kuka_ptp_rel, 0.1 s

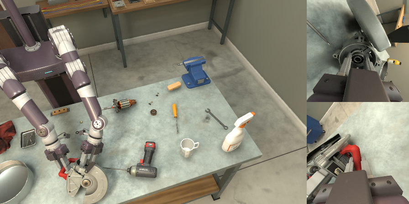R joints -27 85 -13 66 127 -12 -79, 664 72 968, 58 10 -81, -31 -89 -34, 22. L joints 11 67 37 27 68 42 -39, 684 175 981, 51 -52 -68, 19 -71 68, 38. Torso joints 874. Base. Camera 1205 389 2007, -60 16 -78, 30 95 -3

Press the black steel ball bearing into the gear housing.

R: PTP_REL {A1 0.00, A2 0.01, A3 0.00, A4 -0.02, A5 0.08, A6 -0.02, A7 -0.08}
R: GRIP(0.0)
L: GRIP(52.9)
